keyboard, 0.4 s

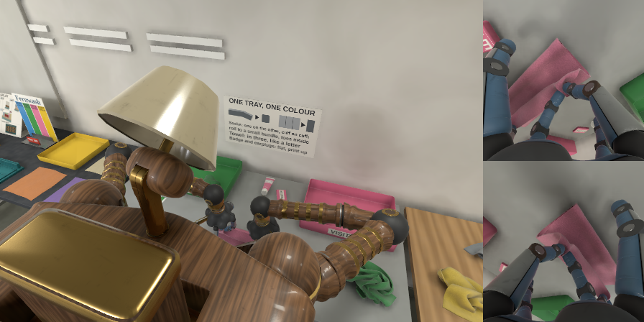R 95 1023 794, 9 97 24, -98 4 20, 1, tips 0 -10 179, 116 0 177, 0 10 179, -116 0 177. L -86 1023 860, 9 97 24, -95 1 30, 1, tips 0 11 178, 116 0 177, 1 -10 176, -115 0 177. Base. Camera 1908, 0 60 80, 100 1 0

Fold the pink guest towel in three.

R> a1 s1 x1 L> a1 f1 s1 x1
